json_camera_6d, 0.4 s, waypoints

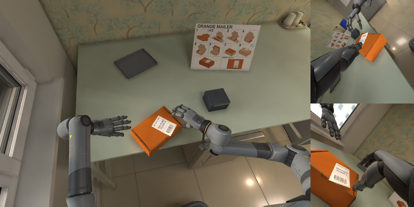R 117 81 897, -46 10 88, -59 -77 -22, 68, tips 17 3 126, 27 86 125, 6 90 125, -16 90 121. L -219 142 861, -1 37 93, -92 35 -15, 28, tips 58 -103 74, 33 -143 96, 6 -153 101, -22 -144 97. Base. Camera 1938, 2 -55 -84
{"right": {"position": [0.117, 0.081, 0.897], "rotation": [-0.663, 0.625, -0.412, -0.592, -0.774, -0.222], "gripper": 0.068, "thumb": [0.017, 0.003, 0.126], "index": [0.027, 0.086, 0.125], "middle": [0.006, 0.090, 0.125], "ring": [-0.016, 0.090, 0.121]}, "left": {"position": [-0.219, 0.142, 0.861], "rotation": [0.383, 0.861, -0.333, -0.923, 0.352, -0.151], "gripper": 0.028, "thumb": [0.058, -0.103, 0.074], "index": [0.033, -0.143, 0.096], "middle": [0.006, -0.153, 0.101], "ring": [-0.022, -0.144, 0.097]}, "base": [0.000, 0.000, 0.000]}

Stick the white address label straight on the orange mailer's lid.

{"right": {"position": [0.088, 0.140, 0.887], "rotation": [-0.717, 0.582, -0.384, -0.492, -0.813, -0.311], "gripper": 0.049, "thumb": [0.017, 0.013, 0.124], "index": [0.026, 0.078, 0.125], "middle": [0.006, 0.078, 0.125], "ring": [-0.016, 0.077, 0.121]}, "left": {"position": [-0.219, 0.142, 0.862], "rotation": [0.384, 0.861, -0.333, -0.923, 0.353, -0.152], "gripper": 0.028, "thumb": [0.058, -0.103, 0.074], "index": [0.033, -0.142, 0.097], "middle": [0.006, -0.153, 0.101], "ring": [-0.022, -0.144, 0.097]}, "base": [0.000, 0.000, 0.000]}
